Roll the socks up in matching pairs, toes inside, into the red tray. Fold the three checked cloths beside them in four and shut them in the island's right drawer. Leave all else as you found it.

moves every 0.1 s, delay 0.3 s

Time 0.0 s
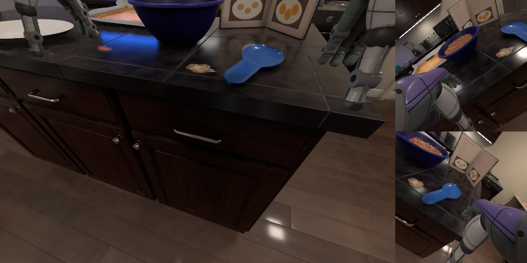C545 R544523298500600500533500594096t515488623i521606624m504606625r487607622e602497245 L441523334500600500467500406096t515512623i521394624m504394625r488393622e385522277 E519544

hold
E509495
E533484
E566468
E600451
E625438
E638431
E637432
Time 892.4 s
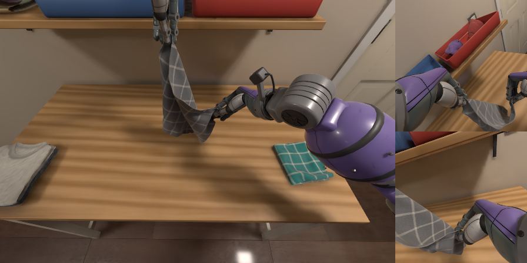C552 R516580333432573507524513596000t515539625i523551626m503546625r488546621e601572266 L484537341500600500467500406000t515455625i523446627m502453625r487453622e411519292 E500552

R511487507502492487500 L492508502500498500500
R510487507502492487500 L492508502500498500500
R509487507502492487500 L493508502500498500500e494501496
R509486507502492488500 L493508502500498500500
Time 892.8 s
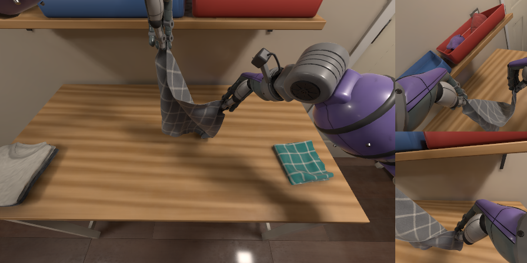C552 R521575336446584502514507599000t515539625i523551626m503546625r488546621e601565272 L481541342500600500469500405000t515455625i523446627m502453625r487453622e409521291 E500552

R510485507502493488500 L492508502500498500500
R509485507501493488500 L491510502500498500500
R508484507502493488500 L491511503500498500500
R508484507502493489500 L491511503500498500500
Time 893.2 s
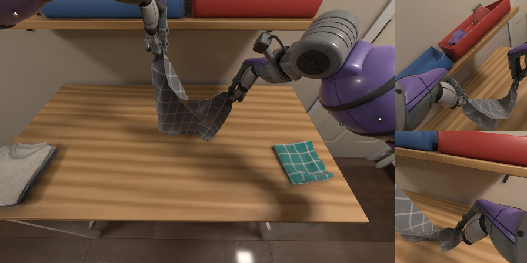C552 R526570339461592499504503600000t515539624i523551626m503546625r488546621e600558277 L478544343500600500472500404000t515455625i523446627m502453625r487453622e407522289 E500552

R509484507502493489500 L492511503500498500500
R509484507501493489500 L492510503500498500500
R509483507502492488500 L491511503500498500500
R508484507502492488500 L491511502500498500500
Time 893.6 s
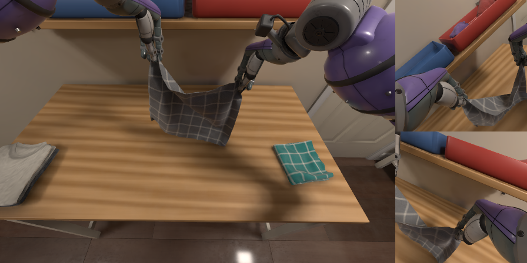C552 R530564341477597498494500600000t515539624i523551626m503546624r488546621e599552282 L474549344500600500475500403000t515455625i523446627m502453625r487453622e404525288 E500552

R508485507502493489500 L492511502500498500500
R508486506501494490500 L492510502
R506490504501496493500 L495506502500499500500
L498502501
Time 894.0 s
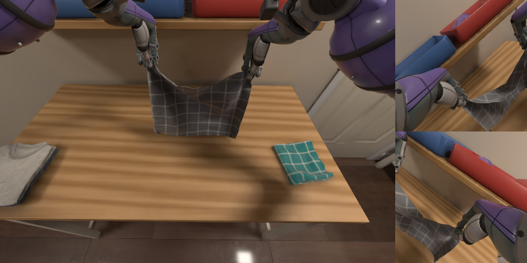C552 R534557344494600499483500599000t515540624i523551626m503546624r488546621e597546285 L471553345500600500478500402000t515455625i523446627m502453625r487453622e402527286 E500552

L500500500
hold
hold
hold
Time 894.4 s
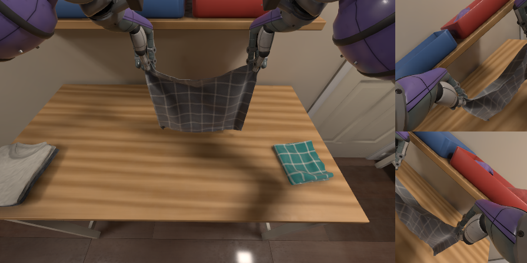C552 R536554345500600500480500598000t515540624i523551626m503546624r488546621e596543287 L469555346500600500479500402000t515455625i523446627m502453625r487453622e401528285 E500552

hold
hold
hold
hold
